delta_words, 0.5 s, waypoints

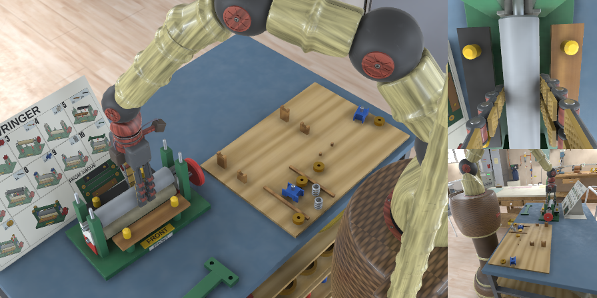R -246 1141 987, 0 100 0, 66 0 -75, 43. Base. Camera 2110, -3 71 70, 100 4 0

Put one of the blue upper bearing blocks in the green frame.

R down 1 tipaway 0 open 15 B500500500
